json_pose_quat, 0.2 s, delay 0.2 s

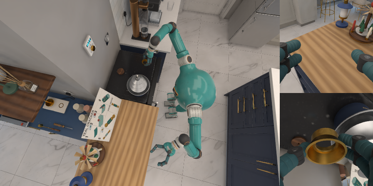R 445 -226 1138, 31 17 -94, -35 94 6, 41, tips 0 -31 145, 12 25 146, -12 30 147. L 400 559 1159, 81 49 -32, 52 -85 -1, 74, tips 0 46 146, 12 -45 146, -12 -45 147. Base. Camera 482 417 2135, 2 -33 -95, -100 2 -3
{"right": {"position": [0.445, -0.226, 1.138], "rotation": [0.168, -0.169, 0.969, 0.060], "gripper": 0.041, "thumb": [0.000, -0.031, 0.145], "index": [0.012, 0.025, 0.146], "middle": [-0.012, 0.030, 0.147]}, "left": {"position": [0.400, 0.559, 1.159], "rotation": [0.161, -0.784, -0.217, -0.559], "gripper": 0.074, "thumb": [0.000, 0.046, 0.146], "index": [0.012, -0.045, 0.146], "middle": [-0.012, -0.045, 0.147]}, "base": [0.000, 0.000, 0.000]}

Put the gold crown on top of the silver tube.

{"right": {"position": [0.474, -0.156, 1.205], "rotation": [0.162, -0.217, 0.960, 0.069], "gripper": 0.026, "thumb": [0.000, -0.022, 0.143], "index": [0.012, 0.018, 0.145], "middle": [-0.012, 0.022, 0.145]}, "left": {"rotation": [0.160, -0.784, -0.216, -0.559], "thumb": [0.000, 0.046, 0.145], "index": [0.012, -0.046, 0.146]}}
